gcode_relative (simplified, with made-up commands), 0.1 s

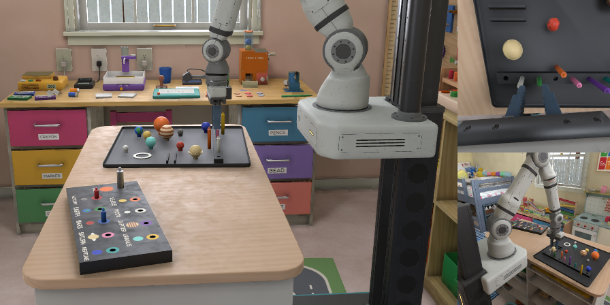R 406 -136 101, 0 1 -100, 4 -100 -1, 27. Base. Camera 527 1598 553, -9 -95 -30, -100 9 1

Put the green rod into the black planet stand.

G91 G1 X-1.0 Y-2.3 Z-5.8
